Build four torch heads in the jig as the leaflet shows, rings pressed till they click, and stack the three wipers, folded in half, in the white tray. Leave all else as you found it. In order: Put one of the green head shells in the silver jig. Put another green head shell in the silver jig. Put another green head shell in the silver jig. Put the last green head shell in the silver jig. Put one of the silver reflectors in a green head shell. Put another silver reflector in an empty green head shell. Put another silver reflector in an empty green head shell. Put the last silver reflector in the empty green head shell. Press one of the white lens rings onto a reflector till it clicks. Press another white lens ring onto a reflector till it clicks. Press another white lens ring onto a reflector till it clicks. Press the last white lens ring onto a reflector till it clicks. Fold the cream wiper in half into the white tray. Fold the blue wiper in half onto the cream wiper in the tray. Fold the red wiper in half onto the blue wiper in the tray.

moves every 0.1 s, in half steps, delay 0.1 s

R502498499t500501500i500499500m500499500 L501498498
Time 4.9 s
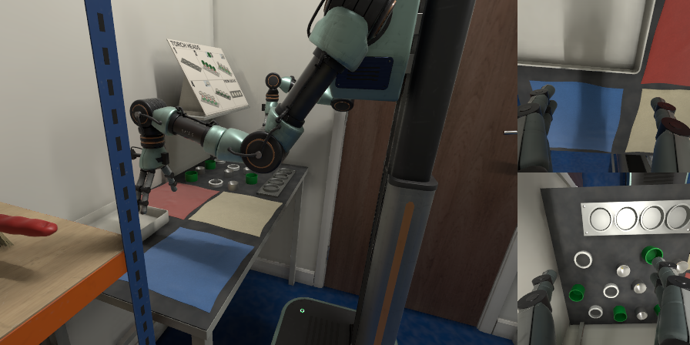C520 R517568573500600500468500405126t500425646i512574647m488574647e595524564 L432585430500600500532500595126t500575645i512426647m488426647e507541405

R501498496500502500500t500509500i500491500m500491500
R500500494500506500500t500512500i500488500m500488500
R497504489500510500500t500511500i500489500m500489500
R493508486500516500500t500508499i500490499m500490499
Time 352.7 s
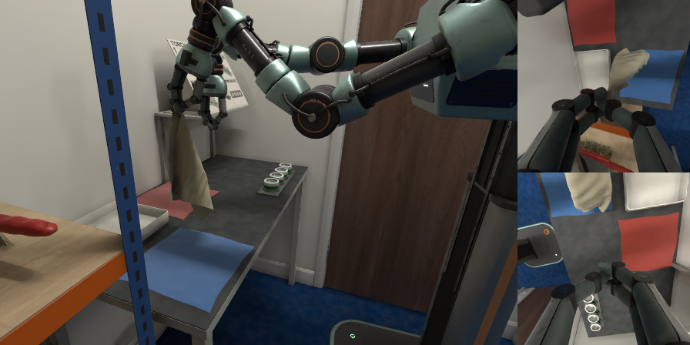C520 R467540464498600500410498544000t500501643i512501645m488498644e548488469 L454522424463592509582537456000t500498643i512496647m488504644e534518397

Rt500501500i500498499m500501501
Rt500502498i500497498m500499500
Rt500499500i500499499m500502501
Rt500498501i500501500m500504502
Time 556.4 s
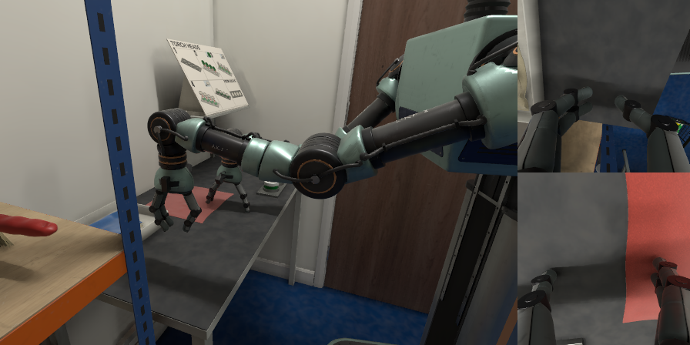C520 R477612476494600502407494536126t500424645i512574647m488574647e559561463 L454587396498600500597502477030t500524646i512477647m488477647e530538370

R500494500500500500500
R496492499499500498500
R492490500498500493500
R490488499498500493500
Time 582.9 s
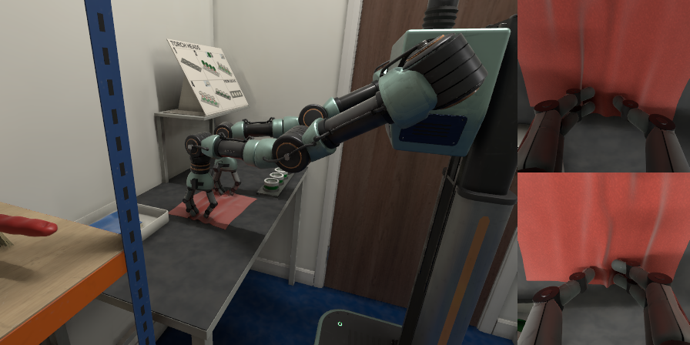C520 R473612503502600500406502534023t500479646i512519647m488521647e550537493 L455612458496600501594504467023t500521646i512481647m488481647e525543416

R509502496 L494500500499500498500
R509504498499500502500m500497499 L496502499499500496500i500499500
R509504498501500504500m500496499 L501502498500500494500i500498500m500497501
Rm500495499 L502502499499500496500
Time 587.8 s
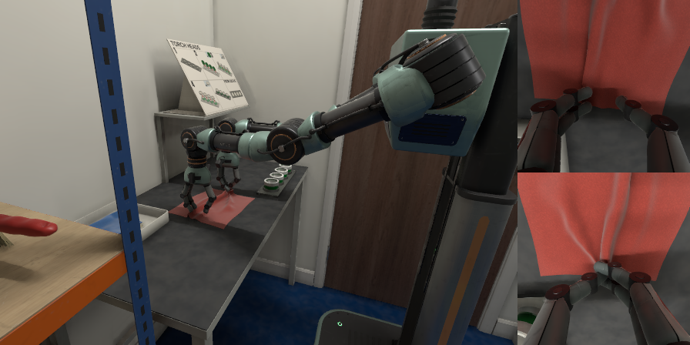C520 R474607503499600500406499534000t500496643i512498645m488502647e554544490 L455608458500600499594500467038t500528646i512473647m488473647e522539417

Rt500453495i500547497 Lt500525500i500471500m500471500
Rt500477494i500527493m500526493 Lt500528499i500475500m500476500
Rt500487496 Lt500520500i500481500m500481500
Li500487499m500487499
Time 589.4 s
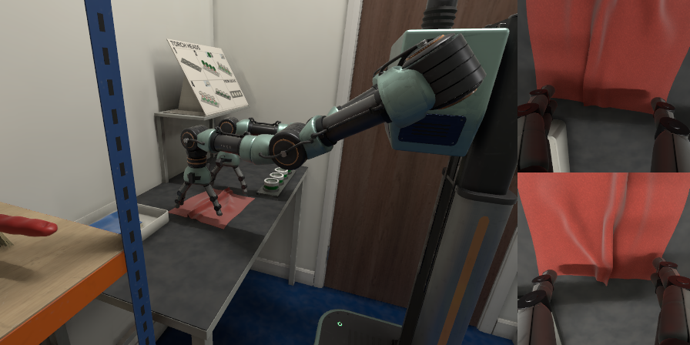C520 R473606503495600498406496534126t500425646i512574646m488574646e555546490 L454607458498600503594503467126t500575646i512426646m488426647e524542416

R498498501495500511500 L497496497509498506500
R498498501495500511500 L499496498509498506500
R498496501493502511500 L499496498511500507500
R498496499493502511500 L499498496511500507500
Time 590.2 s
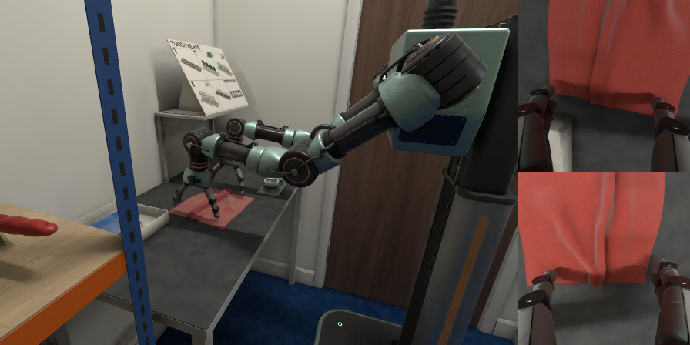C520 R471606503480597489408485536126t500425646i512574646m488574646e561553491 L452607457488598515594516469126t500575646i512426646m488426647e530551412

R502506501 L502506499
R502506499 L502506499
R502506499 L502506499
R502506499 L502504499
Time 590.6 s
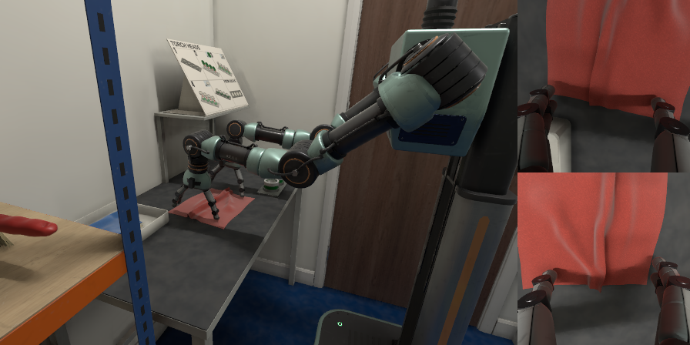C520 R471608503480597489408485536126t500425646i512574646m488574646e561553492 L452608457488598515594516469126t500575646i512426646m488426647e530551411

R504504499498500501500 L504504499
R507502498 L505504497
R511500499498500501500 L509502496502500499500
R516500496498500501500 L510498494504500499500
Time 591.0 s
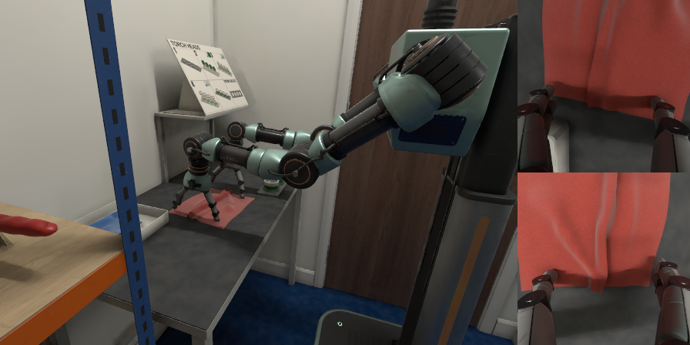C520 R472609503479597488408485536126t500425646i512574646m488574646e562554492 L453609457489598515594516469126t500575646i512426646m488426647e530552411

R518500496496500501500 L512500495504500499500
R518500496496500501500t500499500 L512500495504500499500
R516500496496500501500 L512498495504500499500
R516500494495500503500t500498499 L512500495505500497500t500501499
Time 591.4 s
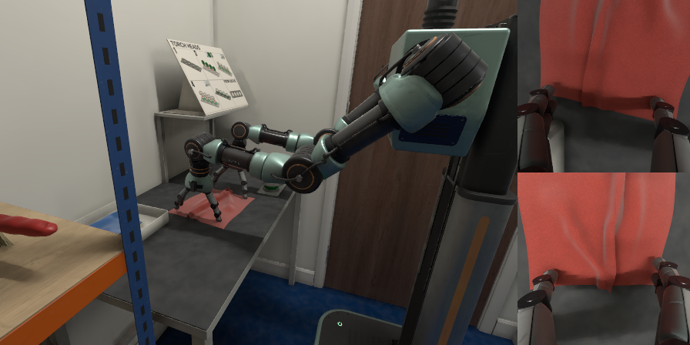C520 R475609502479597485408485536126t500426646i512574646m488574646e565556491 L455610456490598518594516470126t500574646i512426646m488426647e532554410

R516500494495500503500 L509500496505500497500
R516500494 L510498494504500499500
R516500496498500501500t500497499 L512498495506500500500
R516498496495500503500 L512498495
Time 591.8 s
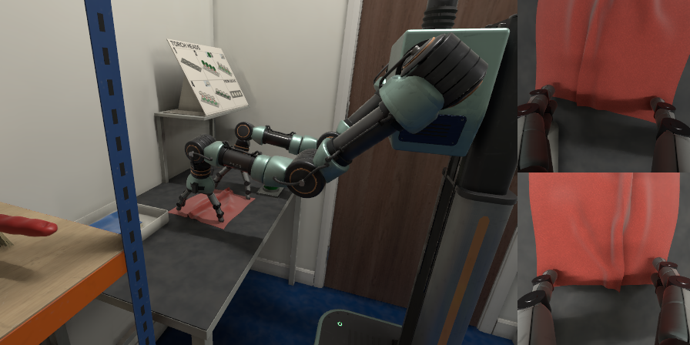C520 R478610501478596482408485537126t500426646i512574646m488574646e568559491 L457610455491597522594515470126t500575645i512426646m488426647e533556408

R516500496495500503500 L512498495504500499500
R516500494495500503500 L511500497504500499500
R518498496 L509498496504500499500
R518500496496500501500 L510498494504500499500
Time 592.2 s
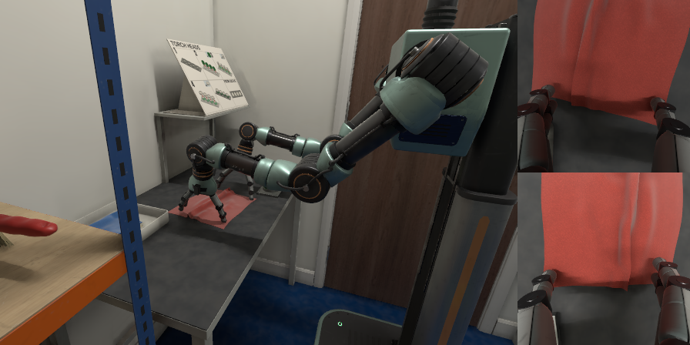C520 R481610500476595479408485537126t500424645i512574646m488574646e571562491 L458610455492596525594516471126t500575645i512426646m488426647e535559406

R516500496495500503500 L510500494504500499500t500502499
R516498496495500503500 L510500494504500499500
R516498496 L512500495505500497500
R514498495498500501500 L512498495504500499500
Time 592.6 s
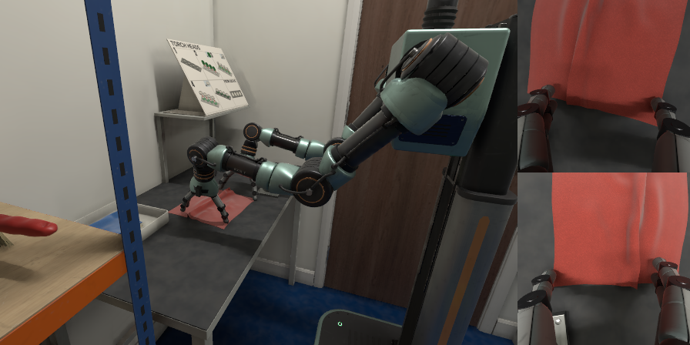C520 R484610500475594476409486538126t500424645i512574646m488574646e574564491 L460610454493596528594515471126t500575645i512426646m488426647e537560405

R512498495495500503500t500501500 L509498496504500499500t500501500
R511498497 L507498498
hold
Lt500500501
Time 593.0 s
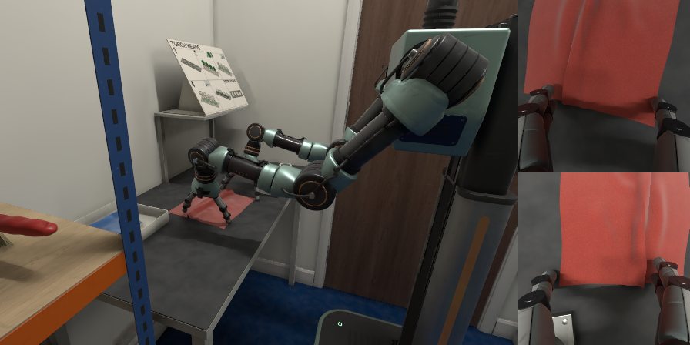C520 R486610499474593474409485538126t500425645i512574646m488574646e577566490 L462610453494595531595515471126t500576645i512426646m488426647e538562403

hold
Lt500499500
Rt500503500i500497500m500497500 Lt500497500i500503500m500503500
R502494501t500512500i500489500m500489500 L502496499t500489500i500511500m500511500
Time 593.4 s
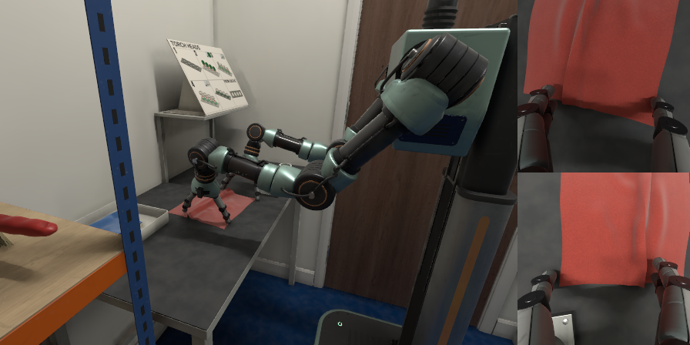C520 R486610499474593474409485538126t500425645i512574646m488574646e577566490 L462610453495595531595515471126t500575646i512426646m488426647e538562403

R502490501t500513500i500488500m500488500 L502490499t500488500i500512500m500512500
R501484498t500511500i500489500m500488500 L502484501t500489500i500511500m500511500
R501482498501498498500t500508500i500489500m500489500 L500482500498500499500t500492499i500511499m500510499
R498482499502498492500t500506500i500489500m500488500 L499482502494500498500t500493500i500512500m500511500
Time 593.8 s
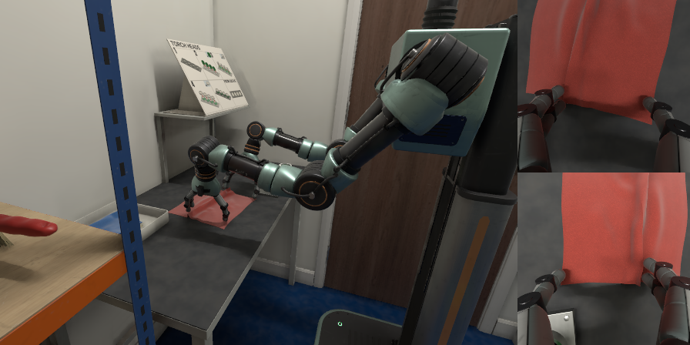C520 R486608499474593474409485538105t500438645i512561647m488561647e577566490 L462608453494595530595515471106t500563646i512439647m488439647e538562404

R496484499501496488500t500505500i500489500m500488500 L499484502493502496500t500494500i500512500m500511500
R494486498502496486500t500506500i500489500m500488500 L497488503491502495500t500494500i500513500m500512500
R494488498504496486500t500507500i500488500m500488500 L497490503489502495500t500493500i500512500m500511500
R496488499504496486500t500508500i500488500m500488500 L499488504489502495500t500492500i500512500m500511500
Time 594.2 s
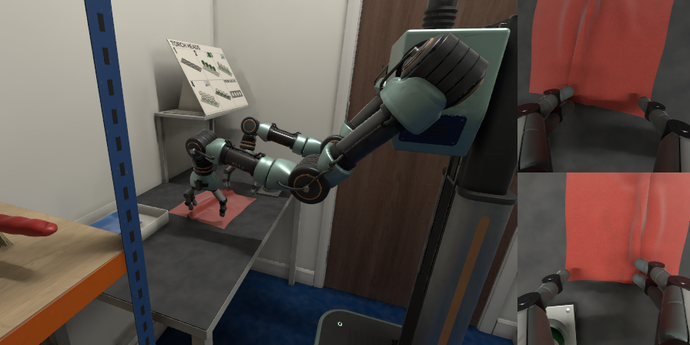C520 R485605499483595475407493536085t500445646i512548647m488547647e571562491 L461605454498597525595510470085t500555646i512454646m488452647e535559406

R496486499504496486500t500509500i500488500m500488500 L499486502489502495500t500491500i500512500m500512500
R496488499506498487500t500509500i500488500m500488500 L500490500487502494500t500491500i500512500m500512500
R497492497506498485500t500509500i500494500m500495500 L501494502486502496500t500491500i500505500m500511500
R497496497509498484500t500509500i500495500m500495500 L501498502486502496500t500491500i500505500m500505500
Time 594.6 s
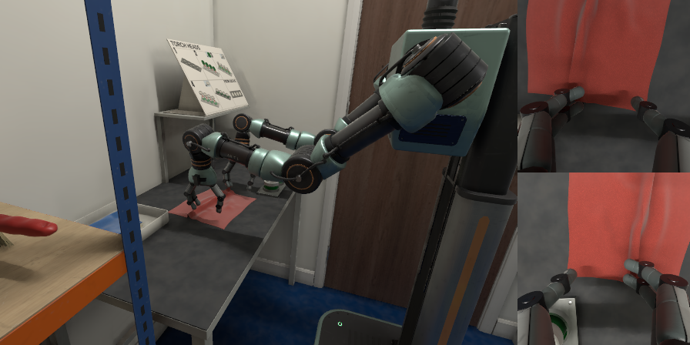C520 R484603499494597478406502533061t500455646i512534647m488533647e565557492 L461603454502599515595503468062t500545646i512467647m488466647e531554409

R495498497511498482500t500511500i500496500m500497500 L501500502486500496500t500489500m500504500
R497500497513498481500t500505500i500498500m500498500 L501500502486500496500t500489500
R497502497513498483500t500510498i500490498m500490498 L504500501486500496500t500495499i500506499m500507499
R497504497512498485500t500505500i500499500m500499500 L504502501486502496500t500498500i500501500m500501500
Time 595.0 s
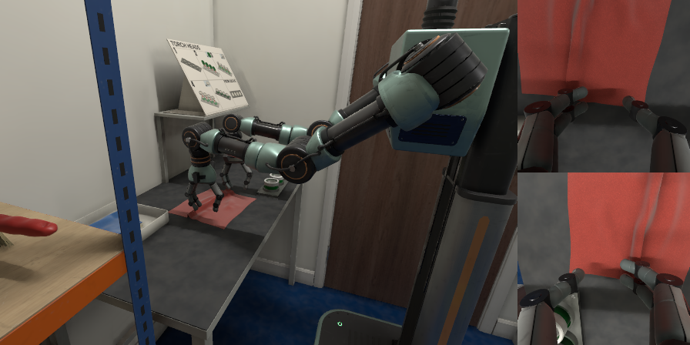C520 R483603498508599486406512532048t500465646i512530647m488530647e558549491 L461604454505600505594497467046t500533646i512470647m488470647e529549413

R498506499509498488500t500509499i500494499m500494499 L504506501488502499500t500498500
R501508498508500494500t500501501i500503501m500503501 L502510501
R502514499 L502514499496500499500
R503516497504500501500 L503516497
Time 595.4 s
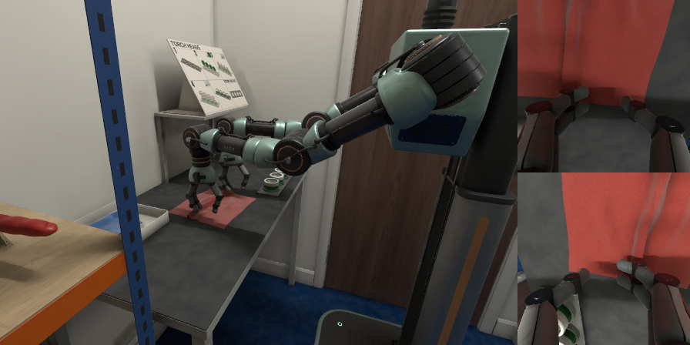C520 R482605498516598492407517533037t500472645i512527646m488526646e553542491 L461606455507600498594493467042t500531646i512472646m488472647e527545415

R502516499504500501500m500502500 L502516499499500502500t500499500
R502514499 L502514499499500502500
R502508499502500501500 L502510501
R504508499 L502506501
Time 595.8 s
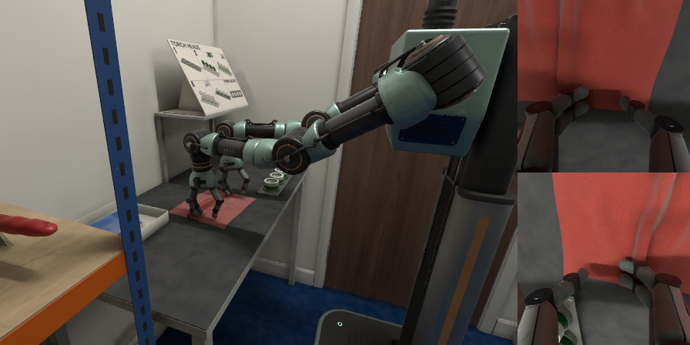C520 R482609498515599494407516533041t500470646i512529647m488529647e552542491 L461610455506600497594493467042t500530646i512471647m488471647e526544415

R504506499 L502506499
R504504499 L503504497
R502502499 L502502499
L504502499
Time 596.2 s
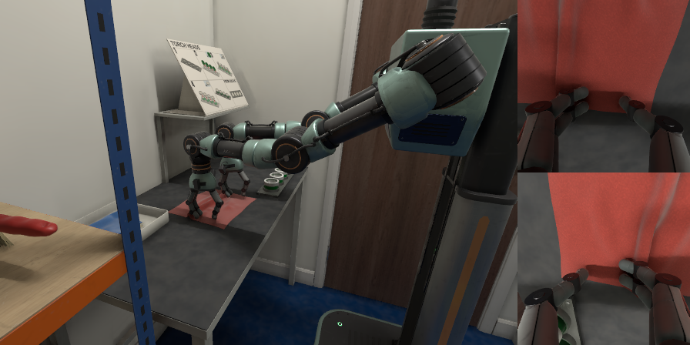C520 R482611498515599495407516533041t500470646i512528647m488529647e552541491 L461612455506600497594493467041t500530646i512471647m488471647e525544415

R504500499
Ri500501500
hold
Lm500499500
Rm500501500 B493500500
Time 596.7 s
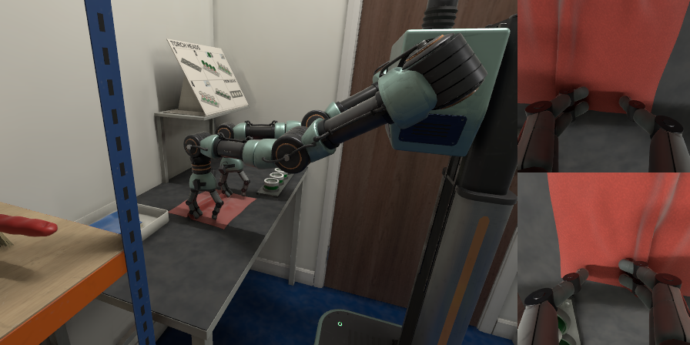C520 R482611498515599495407516533041t500470646i512528647m488529646e552541491 L461612455506600497594494467041t500530646i512471647m488472647e525544415

B480500500
Ri500501500 B468499500
B466499500
Ri500496500 Lm500507500 B474499500
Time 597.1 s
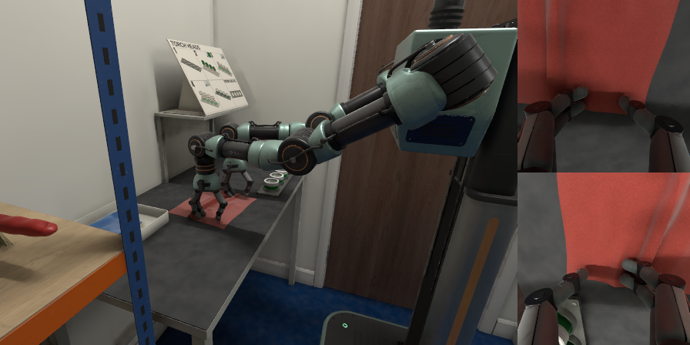C520 R487611496514599495407515533044t500470646i512533647m488530646e559542488 L466612453505600497594494467045t500530646i512471647m488465647e533544413

Ri500496500m500499500 Lm500507500
Ri500498500 Lm500503500
Lm500501500
L498500499m500499500
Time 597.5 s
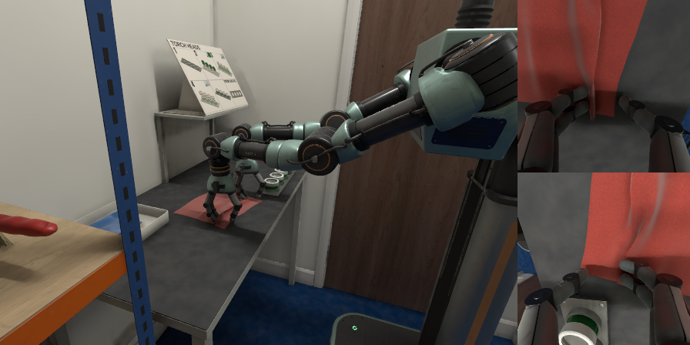C520 R496611494515599495407516533040t500470646i512528646m488527646e565541487 L475612450506600497594494467041t500530646i512471647m488472647e538543411

Ri500505502m500506502 Li500496501m500494501
Ri500507502m500507502 Li500495501m500493501
Ri500506501m500506502 Li500496501m500494501
Ri500506501m500506502 Li500499501m500495501
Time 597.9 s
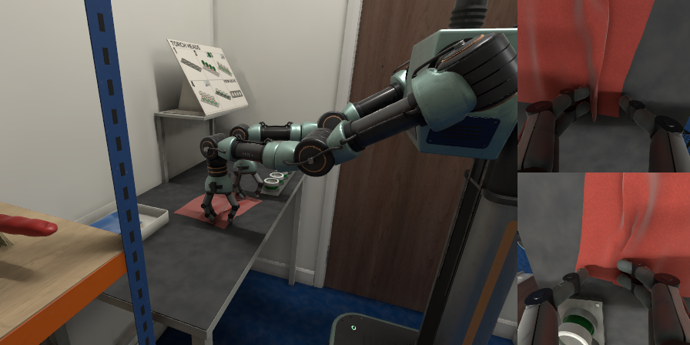C520 R495611494515599495407516533039t500470646i512526646m488526646e565541487 L474612450506600497594493467041t500530646i512472646m488473646e538544411

Ri500506501
Ri500506501m500507501 Li500499500m500495501
R502498501i500506501 L500498500i500498500
R500494500m500508501 L500494500
R500488500 L498488499i500499500
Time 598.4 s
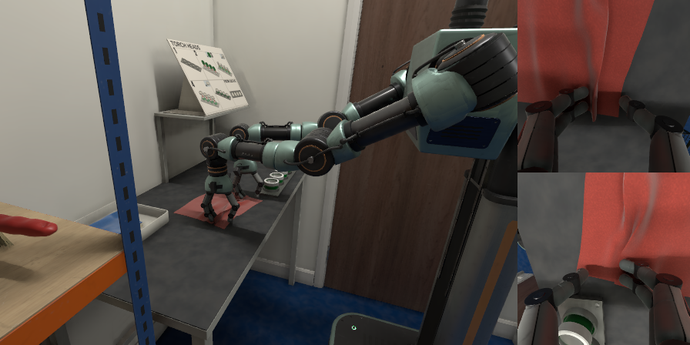C520 R495610494515599495407516533042t500470646i512530647m488530647e565541487 L474612450506600497594493467042t500530646i512471647m488470647e538543411

R500480500 L498480499m500499500
R502474499i500500499m500499500 L498472499m500502500
R502468499498500499500i500497499m500496499 L500466500m500503500
R504470501496500499500i500496499m500495499 L500466500499500498500
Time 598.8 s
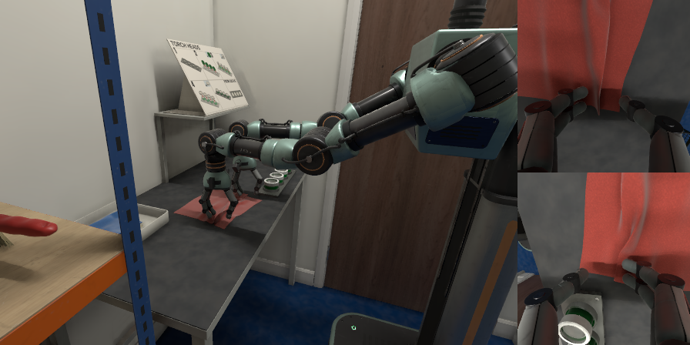C520 R495606494515599495407516533046t500470646i512532647m488534648e565541486 L473607451506600497594493467043t500530646i512470647m488468647e538543411

R501476502i500497500 L500474500
R502484501499500498500 L500482500
hold
hold
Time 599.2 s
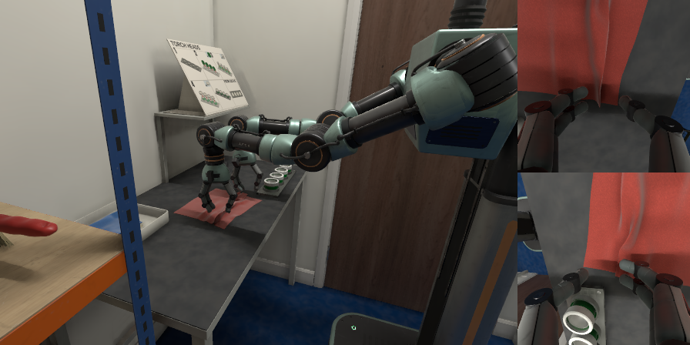C520 R494602494516598493407518533042t500470646i512529647m488529647e564540487 L472603451507600497594492467042t500530646i512470647m488470647e537541412

hold
hold
R504498499 B497500500
B487500500
B475499500
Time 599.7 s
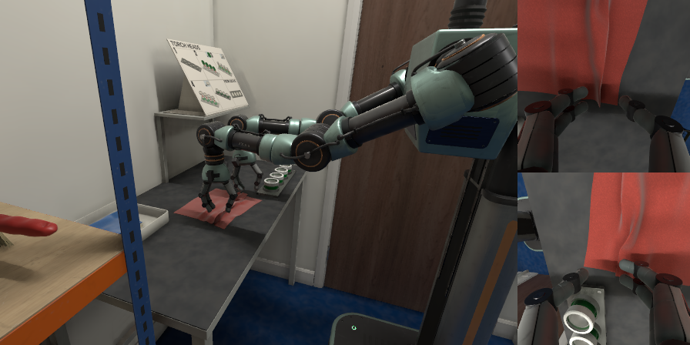C520 R495602494517598493407518533042t500470646i512529647m488529647e564540487 L472603451508600497594492467042t500530646i512470647m488470647e537541412

B469499500
B476499500
hold
hold
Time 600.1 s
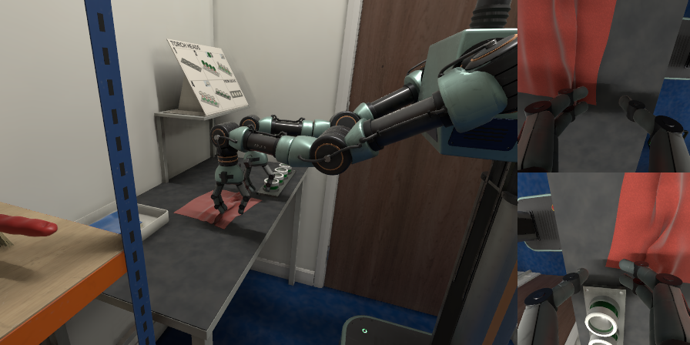C520 R507601490516598493407518533042t500470646i512529647m488529647e575540483 L484602447507600497594493467042t500530646i512470647m488470647e548541408

hold
hold
hold
hold
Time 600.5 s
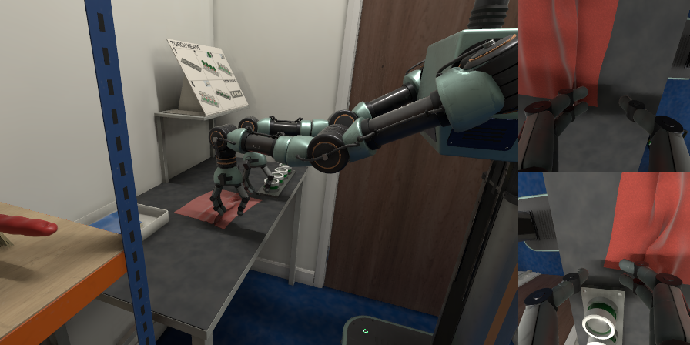C520 R504603491517598493407519533042t500470646i512529647m488529647e574539484 L482604448508600496594491467042t500530646i512470647m488470647e547541408

hold
L502500499
hold
hold
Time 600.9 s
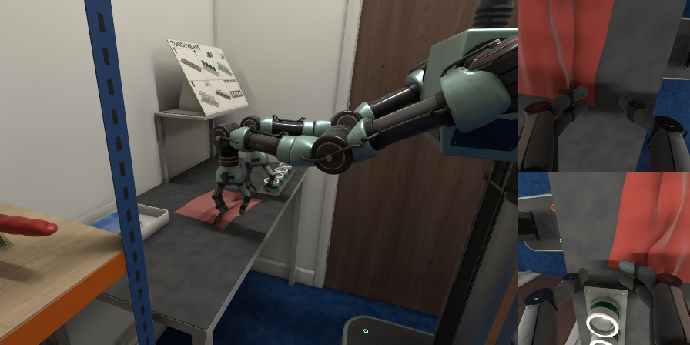C520 R505602491517598493407518533042t500470646i512529647m488529647e575540483 L483603447507600497594492467042t500530646i512470647m488470647e548541408

R505500497 L503500497
R506506493501500502500 L503506495501500502500
R505512491501500504500 L502512494
R501514490503500505500 L498516491501500502500
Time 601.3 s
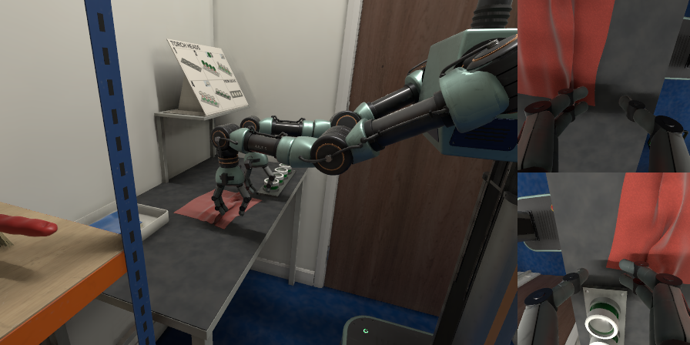C520 R505603490516598493407517533042t500470646i512529647m488529647e575540483 L483604447507600497594492467042t500530646i512470647m488470647e548542408

R500516492 L498516493503500503500
R502516494501500502500 L500516494
R501512498 L499514498501500502500
R498510499 L498510499
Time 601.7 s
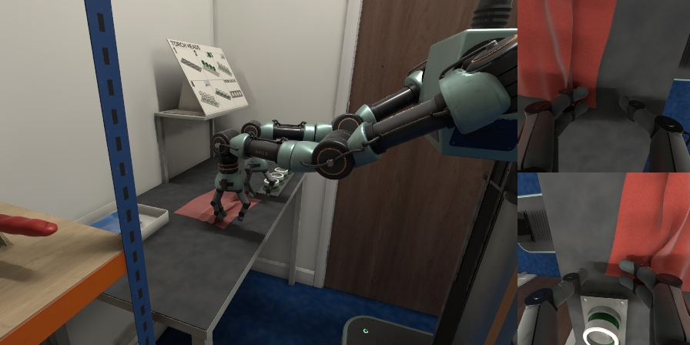C520 R505607489514599494407515533042t500470646i512529647m488529647e576542481 L482608446505600498594494467042t500530646i512470647m488470647e548544407

R498508501 L498508499
R500508500 L498508499
R502506501 L500508500
R502506501 L502506499
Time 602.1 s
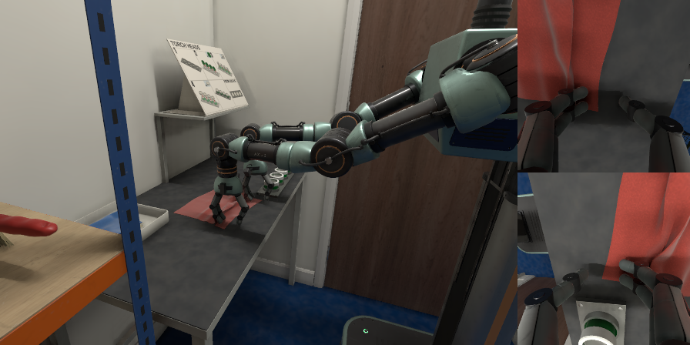C520 R504610489514599495407515533042t500470646i512529647m488529647e575540482 L481611446505600499594495467042t500530646i512470647m488470647e547542406

L504504499
R504502499 Lm500500499
hold
Li500501500
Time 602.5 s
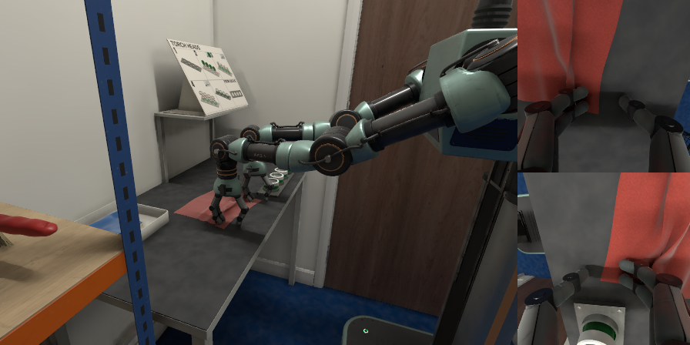C520 R504611489513599495407514533041t500470646i512529647m488529646e574539483 L481612446504600499594495467042t500530646i512471647m488471647e547541406

L502500499
hold
hold
hold
Lm500499501 B495500500
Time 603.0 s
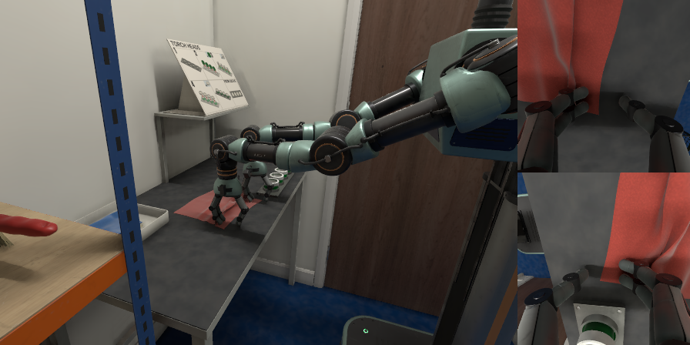C520 R504611489513599495407514533041t500470646i512529647m488529646e574539483 L481612446504600499594495467042t500530646i512471647m488471646e547541406

R504500499500500500500i500501500 B483500500
B471499500
Rm500498501 B468499500
Rm500494501 Lm500508500 B478499500
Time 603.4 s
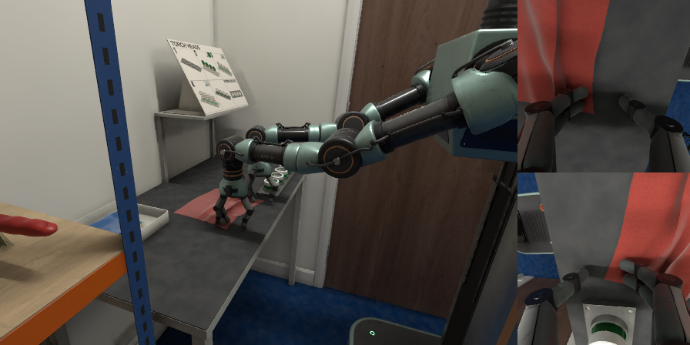C520 R510611487512599495407513533044t500470646i512529647m488534647e581540480 L488612444504600499594496467045t500530646i512471647m488464647e553541404

Rm500495500 Lm500507500
Rm500498500 Lm500503500
Lm500500499
Ri500501500m500502500 Li500499500
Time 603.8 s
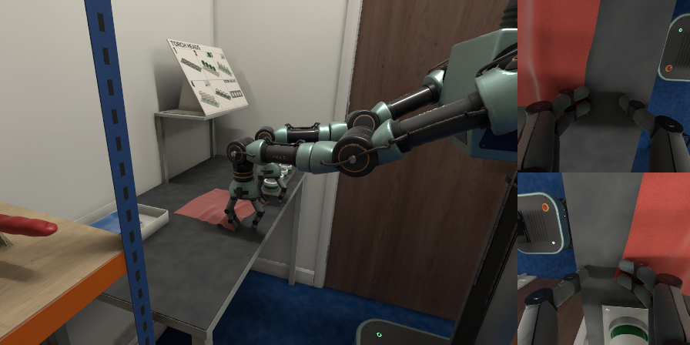C520 R515611485513599495407514533038t500470646i512526646m488525646e586539479 L492612442505600499594495467038t500530646i512474646m488476646e558540403

Ri500504501m500506501 Lm500494501
Ri500504501m500507501 Li500495501m500494501
Ri500504501m500506501 Li500496501m500495501
Ri500503501m500505501 Li500496501
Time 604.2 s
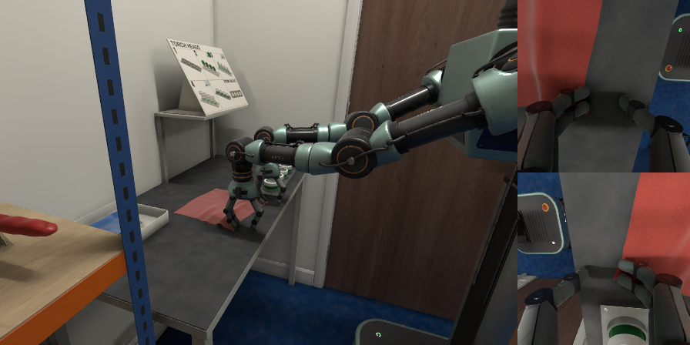C520 R515611485513599495407514533040t500470646i512528646m488527646e586539479 L493612442505600499594495467041t500530646i512472646m488472646e558541403

Rm500505501 Lm500496501
Ri500503501m500506501 Lm500496501
R502498499i500503501 L502498499 B498500500
B492500500
Ri500503501 B488500500
B491500500
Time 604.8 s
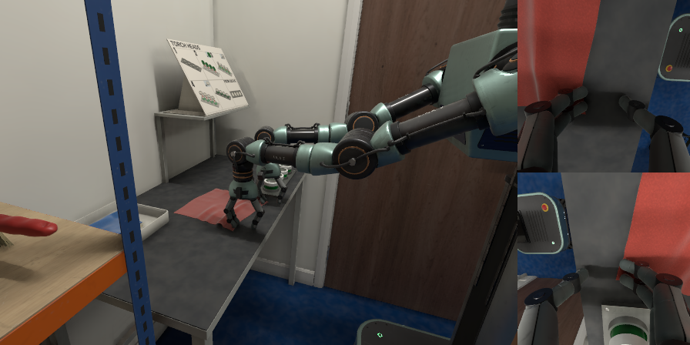C520 R516611485513599495407514534044t500470646i512531647m488531647e587539478 L494612442504600499594495467044t500530646i512469647m488468647e559541402

Li500501500m500502500
R502502501i500498500m500498500 Li500502500m500503500
Ri500498499m500497500 Lm500503500
Ri500498499m500498500 Lm500503500
